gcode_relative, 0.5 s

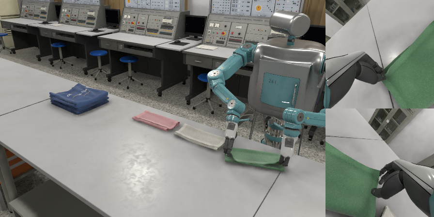R 646 -57 842, 11 2 -99, 98 18 11, 33, tips 15 24 124, 21 84 125, 4 61 125. L 590 175 842, -28 -10 -95, -90 -32 30, 0, tips 15 -41 124, 21 -49 125, 5 -49 126. Base. Camera 1742 376 1598, -72 -55 -42, -61 79 0

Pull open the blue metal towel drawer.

T1 G91 G1 X6.6 Y-0.7 Z0.0 A0.1 B-0.6 C0.1 S33.4
T2 G91 G1 X2.0 Y0.9 Z1.1 A0.0 B0.0 C0.0 S32.8
T2 M100 (thumb) -2.2 32.0 6.5
T2 M100 (index) 1.1 -27.7 2.8
T2 M100 (middle) -0.1 -21.9 2.4
